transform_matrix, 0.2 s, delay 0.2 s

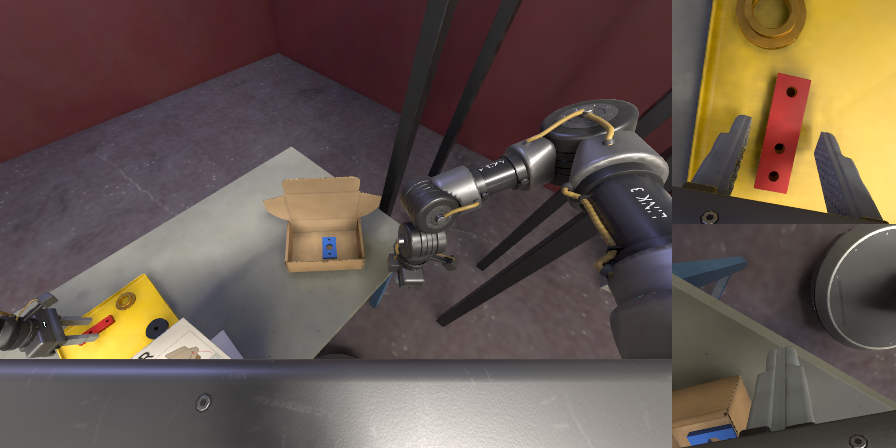R 372 -167 141, 1 -1 -100, -100 -1 -1, 0. L 265 685 32, 24 -24 -94, -71 -71 0, 49. Base. Head 0 56. Camera 122 1 766, 56 0 -83, 0 -100 0
right matrix: 0.007 -1.000 0.010 0.372 -1.000 -0.007 -0.008 -0.167 0.008 -0.010 -1.000 0.141; gripper: 0.000
left matrix: 0.663 -0.709 0.241 0.265 -0.666 -0.705 -0.244 0.685 0.343 0.002 -0.939 0.032; gripper: 0.049
base: 0.000 0.000 0.000
head: 0.000 0.977

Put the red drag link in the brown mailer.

right matrix: 0.007 -1.000 0.010 0.371 -1.000 -0.007 -0.008 -0.167 0.008 -0.010 -1.000 0.141
left matrix: 0.664 -0.707 0.244 0.265 -0.664 -0.708 -0.242 0.684 0.344 -0.002 -0.939 0.021
